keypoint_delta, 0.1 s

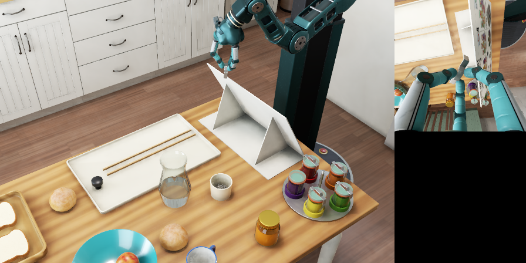R 104 794 1281, 0 100 0, 100 0 -8, 16, tips 0 -16 153, 15 8 152, -14 8 152. Base. Camera 1155, 0 65 76, 100 0 0

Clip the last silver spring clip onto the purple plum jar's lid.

R501501498515500498484500501t500506498i500497500m502497499 B500500500
